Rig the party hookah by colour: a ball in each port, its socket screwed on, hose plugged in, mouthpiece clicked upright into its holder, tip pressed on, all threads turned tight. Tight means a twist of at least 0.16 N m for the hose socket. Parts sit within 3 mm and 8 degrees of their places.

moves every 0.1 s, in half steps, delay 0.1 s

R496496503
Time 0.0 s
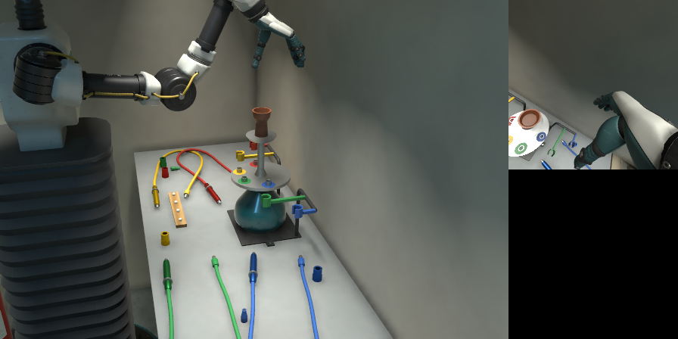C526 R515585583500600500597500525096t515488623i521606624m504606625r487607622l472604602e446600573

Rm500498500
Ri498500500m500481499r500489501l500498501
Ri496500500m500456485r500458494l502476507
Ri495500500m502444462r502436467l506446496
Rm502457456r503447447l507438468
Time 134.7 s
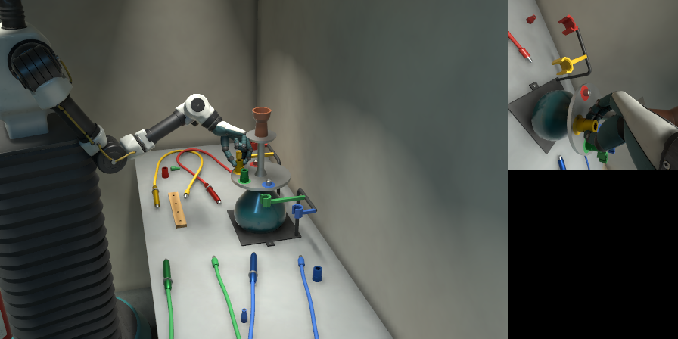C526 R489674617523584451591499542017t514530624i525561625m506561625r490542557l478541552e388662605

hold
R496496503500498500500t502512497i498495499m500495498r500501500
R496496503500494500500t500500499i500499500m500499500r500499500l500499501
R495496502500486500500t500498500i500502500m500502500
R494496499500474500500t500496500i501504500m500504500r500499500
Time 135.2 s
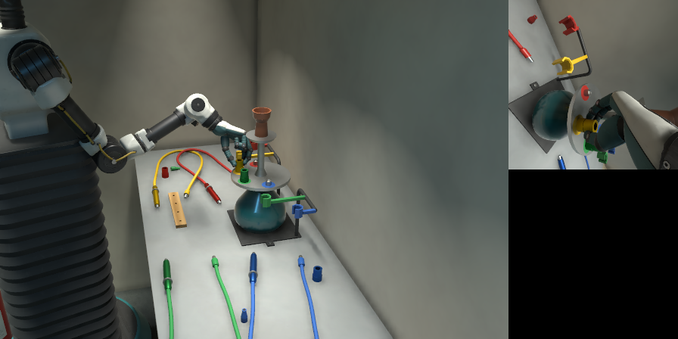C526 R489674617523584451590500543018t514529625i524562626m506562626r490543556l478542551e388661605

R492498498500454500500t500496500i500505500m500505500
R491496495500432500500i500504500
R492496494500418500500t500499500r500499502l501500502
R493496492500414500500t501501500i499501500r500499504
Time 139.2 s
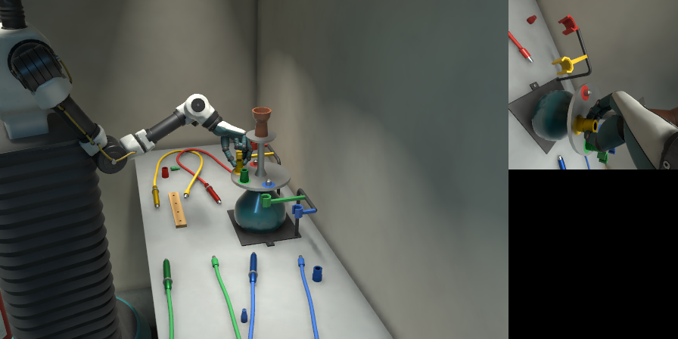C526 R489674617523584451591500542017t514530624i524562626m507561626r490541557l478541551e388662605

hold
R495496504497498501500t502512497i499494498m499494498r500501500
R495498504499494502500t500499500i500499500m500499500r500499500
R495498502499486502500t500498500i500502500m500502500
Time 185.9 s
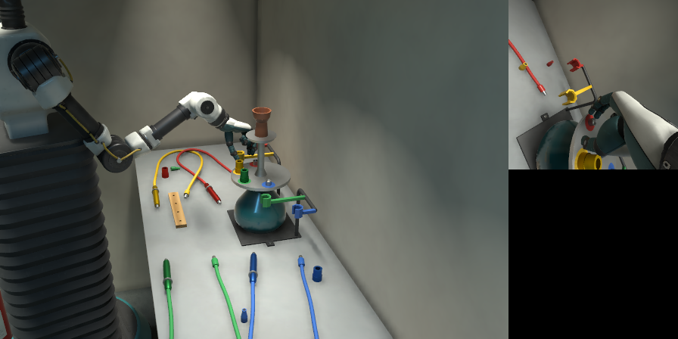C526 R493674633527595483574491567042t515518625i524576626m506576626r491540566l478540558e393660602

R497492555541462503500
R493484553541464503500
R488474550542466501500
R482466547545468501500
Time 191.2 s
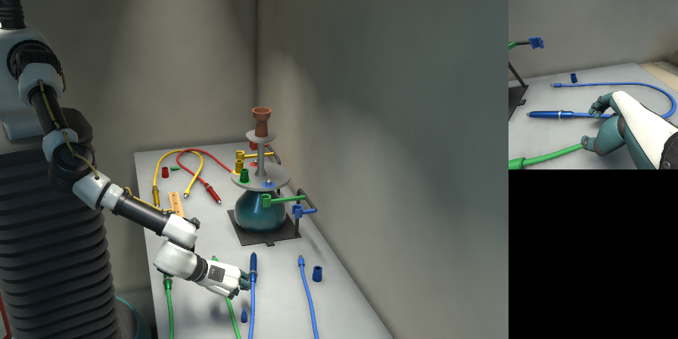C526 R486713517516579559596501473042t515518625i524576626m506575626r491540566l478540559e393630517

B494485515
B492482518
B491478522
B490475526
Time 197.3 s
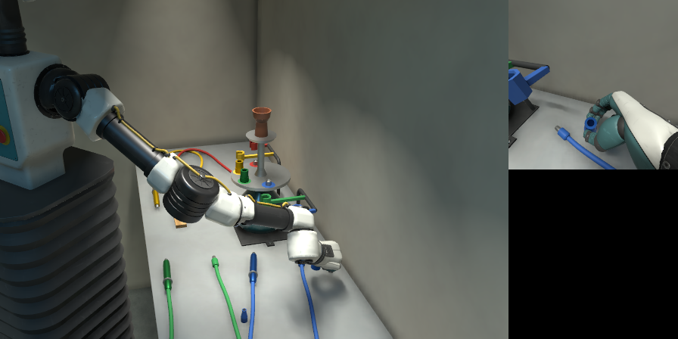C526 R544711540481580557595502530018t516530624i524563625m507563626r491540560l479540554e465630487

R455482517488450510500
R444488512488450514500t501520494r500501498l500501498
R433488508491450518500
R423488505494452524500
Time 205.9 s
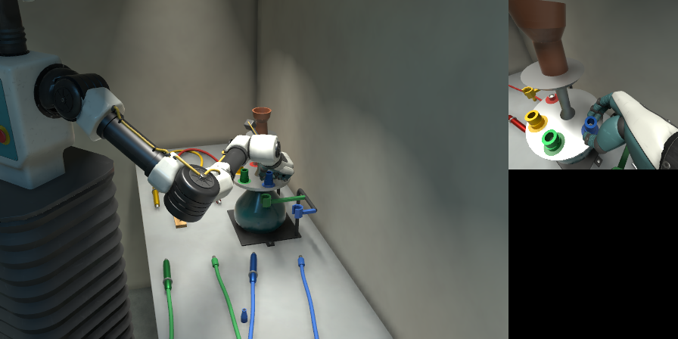C526 R512674593467584542579501561027t515526624i524567625m507568626r490541564l478540558e466630489

R499496506500444500500
R499496506500438500500r500499501
R500496509502432501500r500499501l500499501
R500494509503428499500
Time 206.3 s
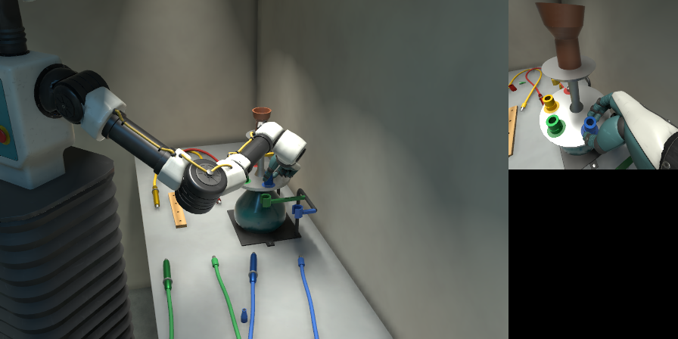C526 R513674594452584525548501588027t515526624i524567625m507568626r490541565l479540559e469633502

R495496509501432498500
R495496506498440499500
R495496504498448499500
R495494502498460499500
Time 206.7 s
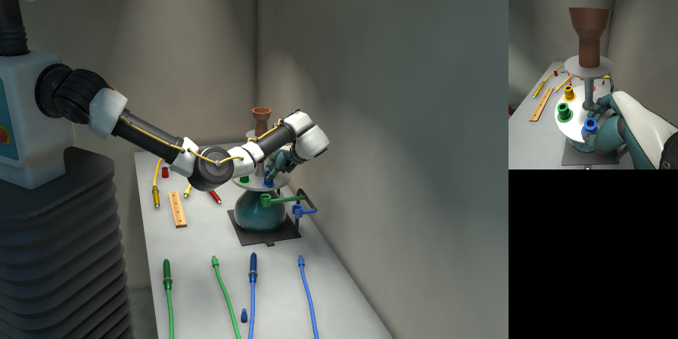C526 R513674595445584501502500600027t515526624i524567625m507568626r490540566l479539560e472634529

hold
R495496497500494500500
hold
hold
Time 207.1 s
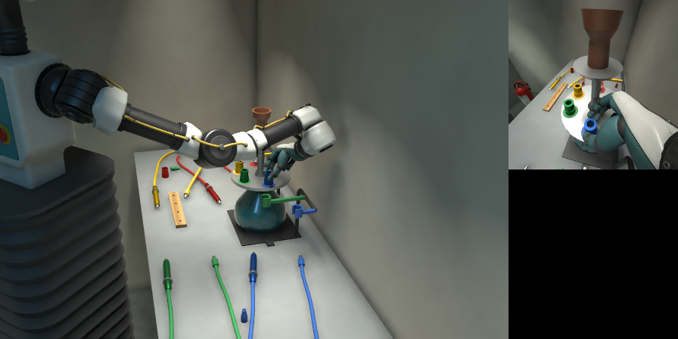C526 R512673595446584491484500599027t515526624i524567625m507568626r490540566l479539560e473628541

hold
hold
hold
R497494496
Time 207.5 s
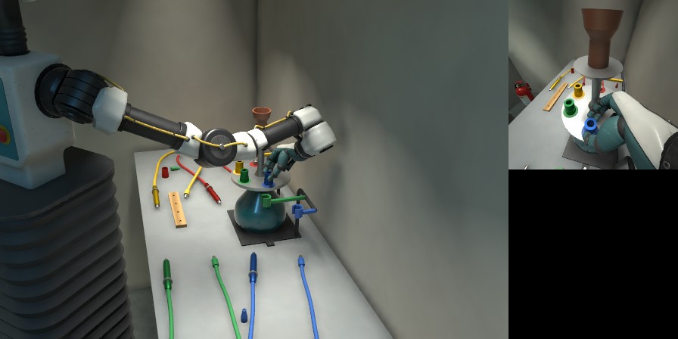C526 R512673595446584491484500599027t515526624i524567625m507568626r490540566l479539560e473628541

hold
hold
hold
R495496497499504497500t500505500i500496500m500494500
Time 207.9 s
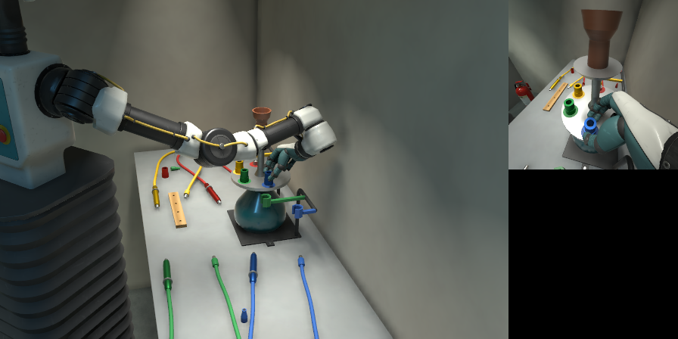C526 R513673595446584491484500599027t515526624i524567625m507568626r490540566l479539560e473628541

R495496497499510497500
R496496495500518500500i500496500m500494500
R497496494500528500500t500499500i500496500m500499499
R497498492500544500500t500501500i499500500m500497499
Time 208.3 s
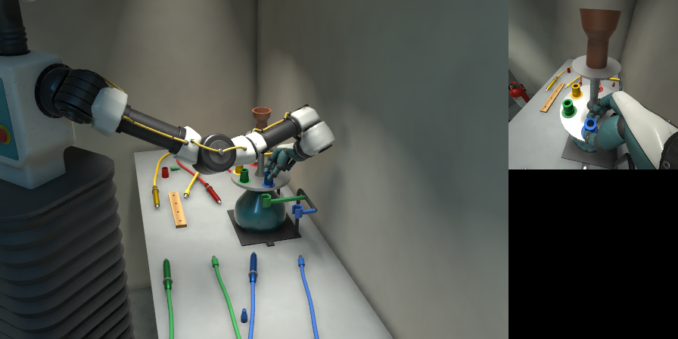C526 R513673594446584495491500600021t515528625i524564625m507564626r490540566l479539560e473631536

R496496491500558500500t501509498i499497499m499494498r500500499l500500499
R496496491500564500500t502517495i499493497m499490496r500500497l501500497
R496496491500566500500t503522493i499489497m499488495
R495496493500566500500t503520493r500500497
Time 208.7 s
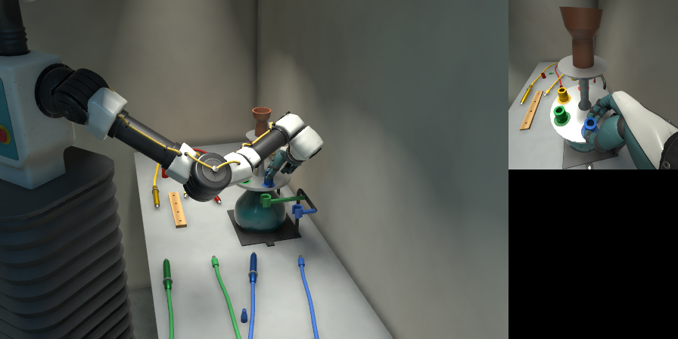C526 R513673594448584514528501596019t514530624i524564625m506564626r490540565l479539559e470635512

R495496493500566500500i498489497m500487495r500500497l501500497
R494496495500562500500
R494496495501558498500r500500497
R493496496501556498500m499487494r500500497l500500498
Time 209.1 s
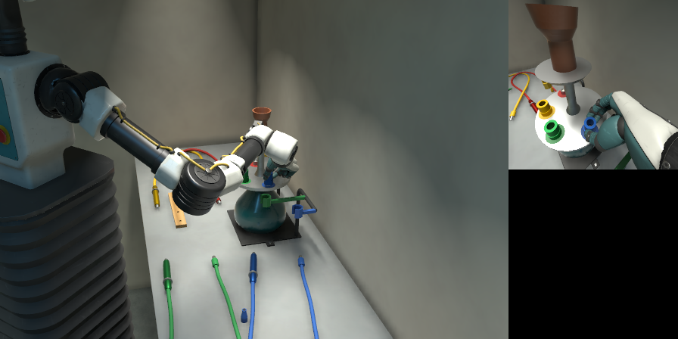C526 R512673593460584536568501573018t514531624i524564626m507564626r491540561l480539555e468629492

R490496497500556500500
R492498498502560501500
R492498498500564500500t503518494r499501498l500501499
R490496497500568500500
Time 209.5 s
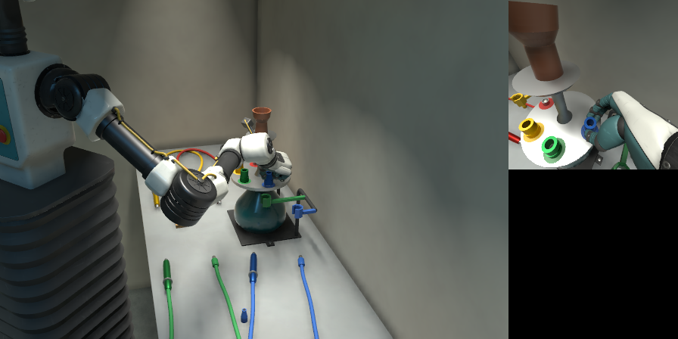C526 R512673593478584550592501540018t514531624i524564626m507564626r491539559l479539553e462634487

R491496500501576498500
R491496500501582498500r500501499l500501499
R491496500498586499500
R492496503497588501500
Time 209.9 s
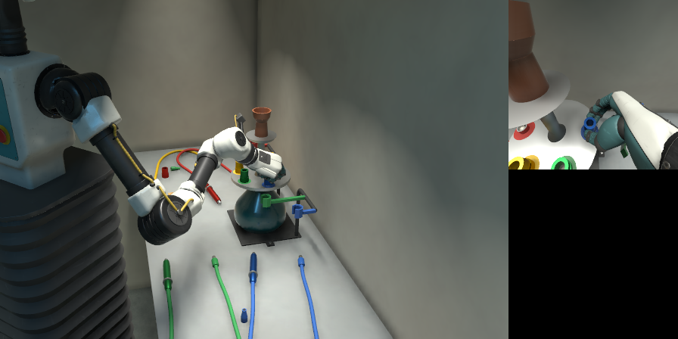C526 R512673593506583555599500488018t514531624i524563625m507563625r490540557l479540552e444657502

R491496504497584501500t503520493m499489495r500501499l500501499
R491496504498572499500
R492496503501548498500
R496496500500520500500r499502499
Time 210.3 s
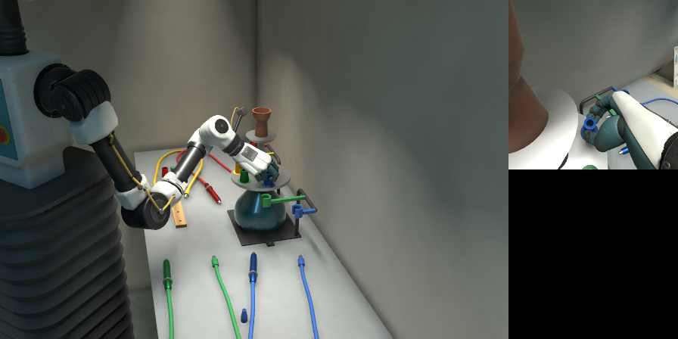C526 R511673593535584541576500435018t515530624i524563625m507562625r490542556l478541551e429667533

hold
hold
R498496499500496500500t502514496i499494498m499493497
R498496499500492500500t500503499i500499499m500498499r500499500
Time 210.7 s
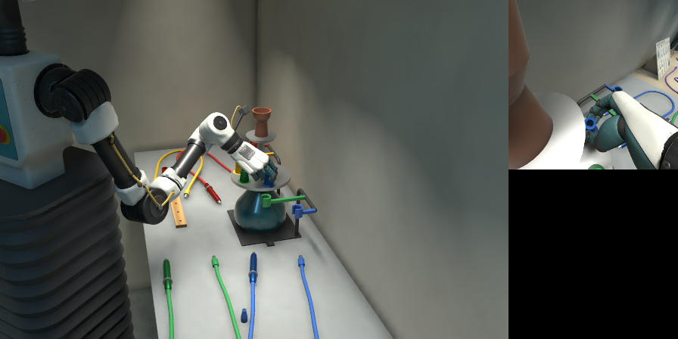C526 R511673594539584538570500428018t515530624i524563625m507562625r490543556l478542551e428666537

R499496497500480500500t500498500i500502500m500502500
R502496496501464498500t500496500i500503500m500504500
R505496496501442498500i500503500m500504500
R505496494500424500500
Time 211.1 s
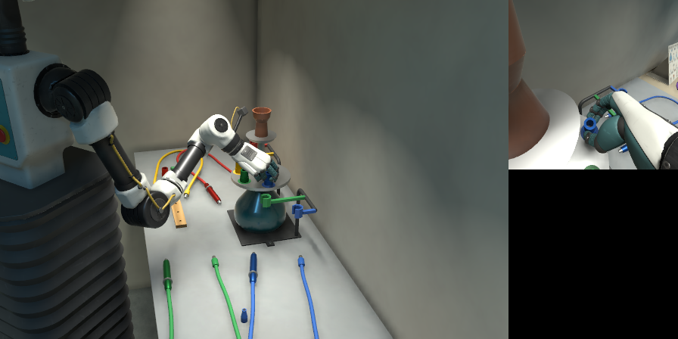C526 R511673593533584543579500439022t515527624i524565625m507564625r490542556l478542551e430667530

R505496496500414500500
R505496498500414500500
R504496502500416500500
R503496504501422503500i500501500m500501500r501498503l500499504
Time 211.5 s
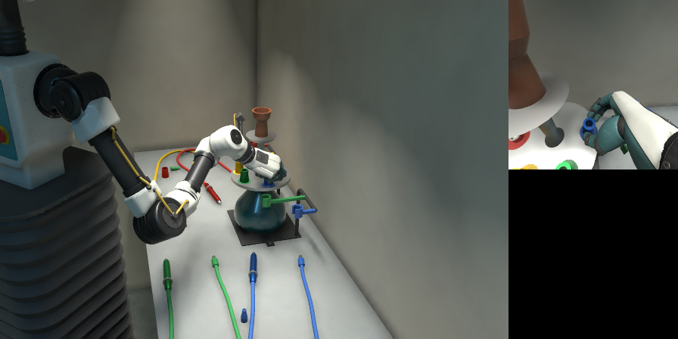C526 R512673593504584554600500493027t515525624i524567625m507567625r490542556l478542551e446656501

R502496505501432503500r500498506l500499503
R503496504500440500500r500499505l501498506
R504496505500444500500r500500503l501499503
R505496503500446500500r500500502
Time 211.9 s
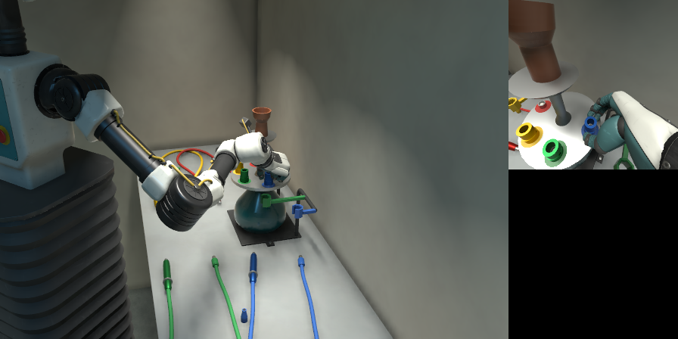C526 R512674593477584549591500542028t515525624i524568625m507568625r490540561l478540554e462634487

R505494503500446500500r500500502l500500502
R504496505500446500500m499500500r500500502
R502496505502446501500r500500502
R499496506502442501500r500500502l500500502
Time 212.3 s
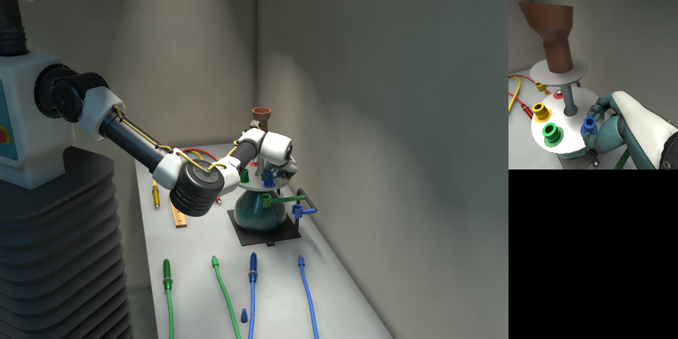C526 R513673593460584536568501574028t515525624i524568625m507568625r490540563l478539557e468629492

R499496506500434500500r500500502
R497496510501430498500r500500502
R497496510501430498500
R496496507498438499500
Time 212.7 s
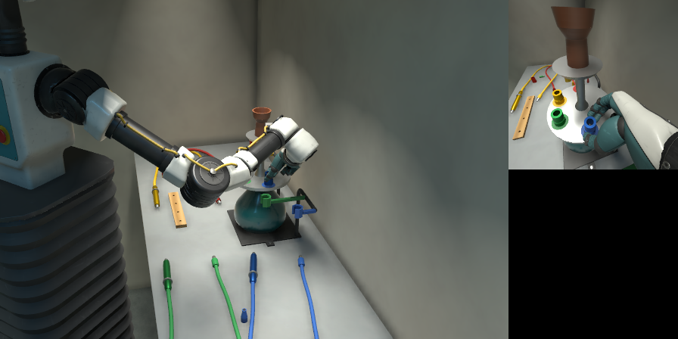C526 R513673594448584515528500596028t515525624i524568625m506568625r490540565l478539559e470635512

R495496504498446499500
R495496502498454499500
R493496501500472500500
hold
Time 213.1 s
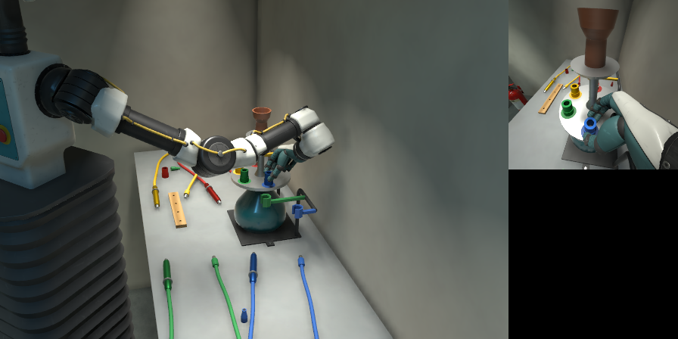C526 R513673594446584494488500599028t515525624i524568625m506568625r490540566l478539559e473630538

hold
hold
hold
R496496498500504500500t500502500i500498500m500498500
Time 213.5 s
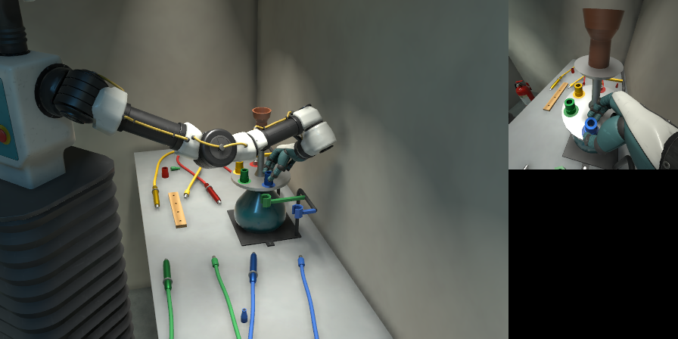C526 R512673594446584491484500599028t515525624i524568625m506568625r490540566l478539559e473628541

R496496498500510500500t500504500i500496500m500495500
R497496496498518499500t500504500i500496500
R498494495499528497500t500504500i500495500m500495500
R497496492501544498500t500499500i500495500m500499500
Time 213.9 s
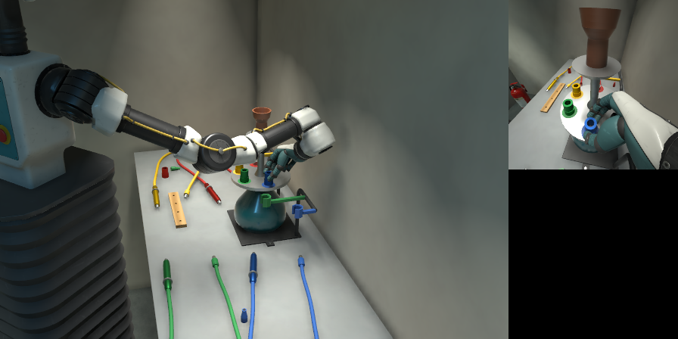C526 R513673594446584495491500600022t515528624i524565625m506565626r490540566l478539559e473631536

R496496491500558500500t501500500i500499500m500499499
R496496491500564500500t501508498i499497499m500495498r500500499l501500499
R496496491500566500500t502516495i498493497m500491496r500500497l501500497
R496496491502568501500t502521493i498489496m500488495
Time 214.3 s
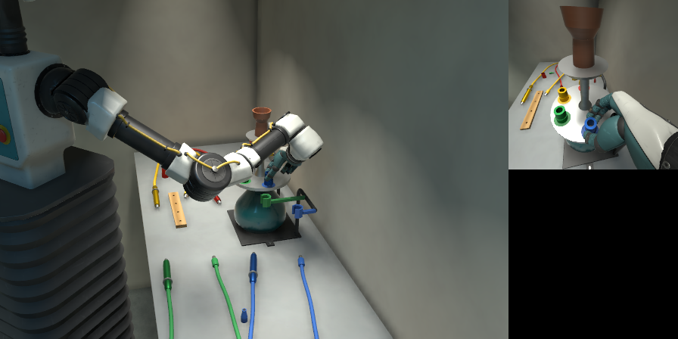C526 R513673594448584514528501596021t515529624i524564626m506565626r490540566l478539559e470635512

R495498493502568501500t502519494r500500497
R495496493500562500500t502518494r500500497l501500498
R494496495500558500500l501500498
R493498496500556500500r500500497l500500498
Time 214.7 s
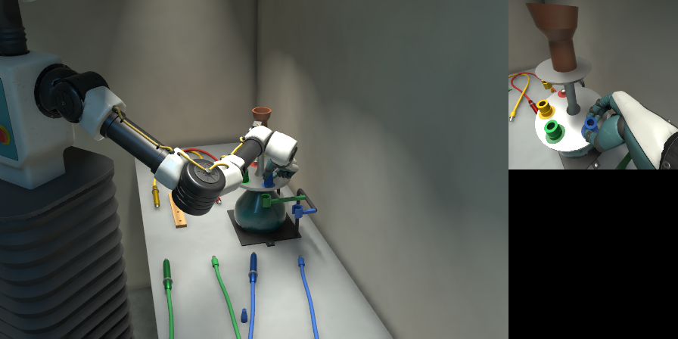C526 R512673594460584537568501573018t515531624i524564625m507564625r490540562l479540556e468629492

R493496496500556500500r500500497l500500498
R493498496500560500500
R492498498500562500500r500501497l500501498
R492496498500568500500
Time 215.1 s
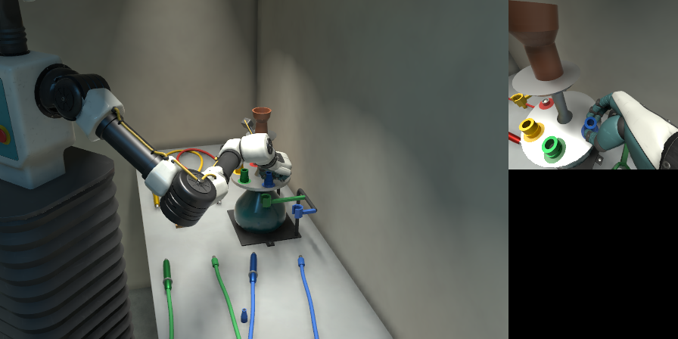C526 R512673593478584550592501540018t515531624i524564625m507564625r490540559l479540554e462634487

R492496498500576500500
R492496498499582497500r499501499l500501499
R491496500498586499500
R490496502500590500500
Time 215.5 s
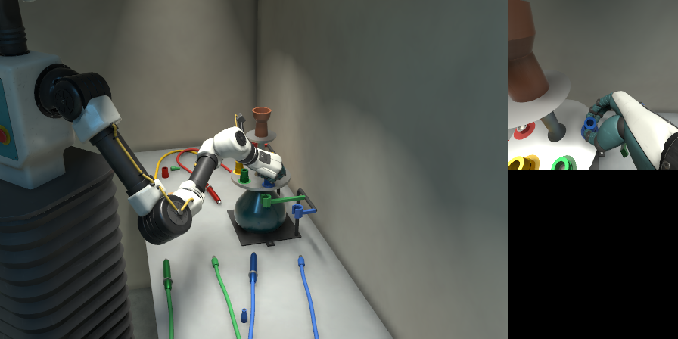C526 R512673593506584554599500488018t516531624i524563625m507563625r490541557l479541552e444657503

R490496502500584500500m499490496r500502499l500501499
R492496503498572499500
R493496501498546499500
R496496498500520500500
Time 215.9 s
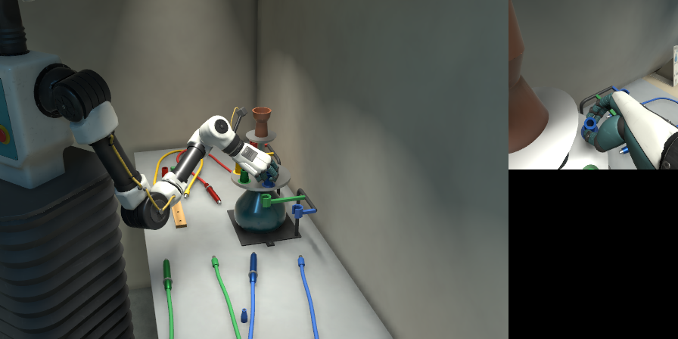C526 R511673594535584541576500435018t516530624i524563625m506563625r490543556l478542551e429667533

R497496496
hold
Rt501518495i498492498m500492497
R497496496500496500500t500508498i499496499m500496499
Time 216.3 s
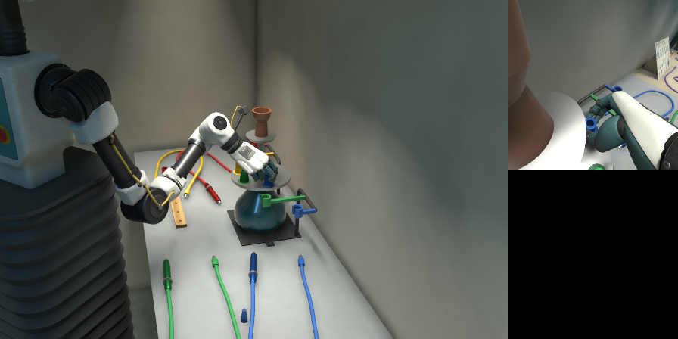C526 R511673594539584538569500428018t516530624i524563625m506563625r490543556l478542551e428666537

R497496496500492500500t500499500i500501500m500501500
R499496497500482500500t500497500i500502500m500503500
R500496496500470500500t500497500i500503500m500503500
R503496495501448498500
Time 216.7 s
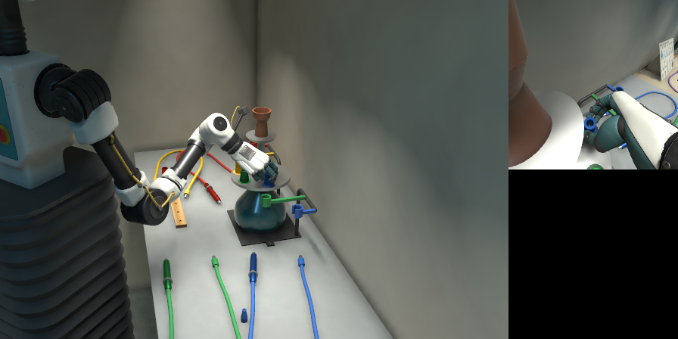C526 R511674594536584540573501432021t516528624i524564625m506564625r490543556l478542551e429667535

R507496495501426498500
R507496495500416500500m500501500
R505496498500414500500
R504496502500414500500
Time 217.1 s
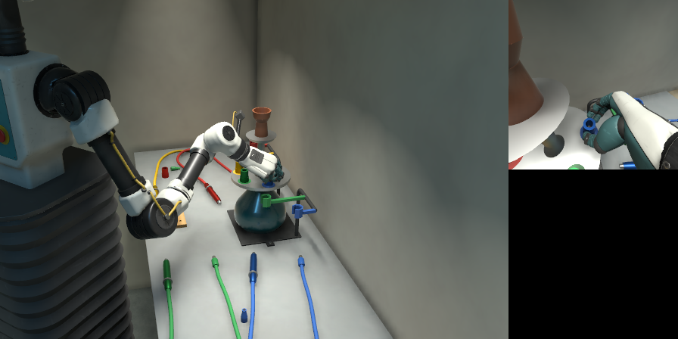C526 R512674593515584552596500472025t516526624i524566625m506566625r490543556l478542551e439662511

R503494504500420500500
R502494505502430501500t499500500i500501500m500501500r500498502l500499502
R502496505502438501500r500499504
R504496505500442500500r500499503l500499502
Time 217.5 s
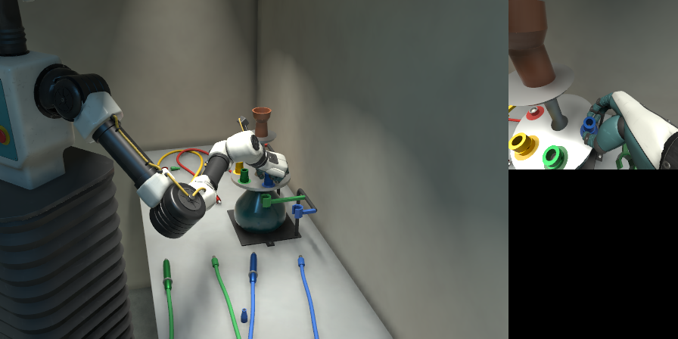C526 R512674593484584552596500528026t516526624i524567626m506567625r490543556l478542551e458640489

R505494503500442500500l501498503
R505494503500444500500r500500502l501498503
R504494505500446500500r500500503
R502496505500446500500r500501503l501499502
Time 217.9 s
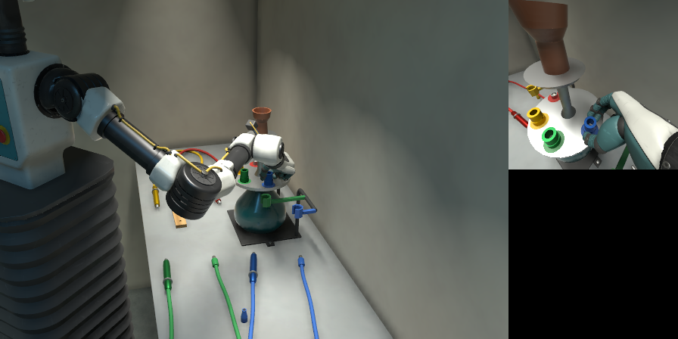C526 R512674593465584541576501565027t515526624i524567625m506567625r490542560l478540555e467629489

R499496506502444501500r500500502
R498496508502438501500r500500502l500500502
R500496509501430498500l500500502
R500496509501428498500r500500502
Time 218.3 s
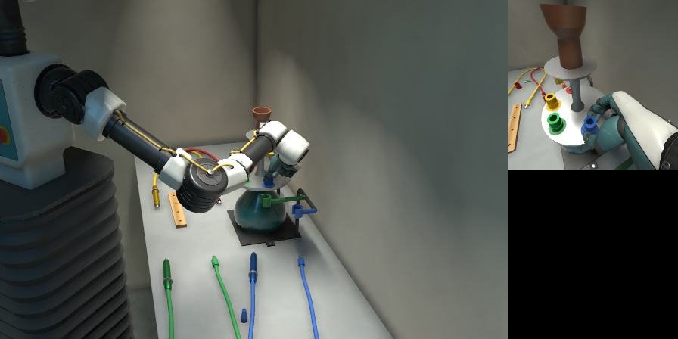C526 R513674593451584524544501590027t515526624i524567625m506567625r490542563l479539557e469633503

R496496507500434500500l500500502
R495496506498444499500r500499501
R494496503498452499500r500499501
R493496501498468499500
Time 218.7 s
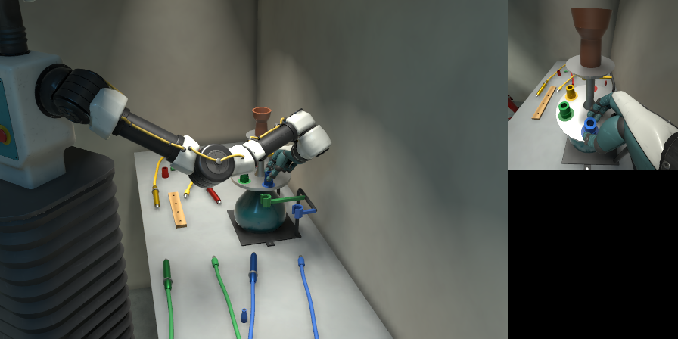C526 R513674594445584500499500600027t515526624i524567625m506567625r490542565l478539559e472633531

Rr500499501
hold
R496496495500500500500
hold
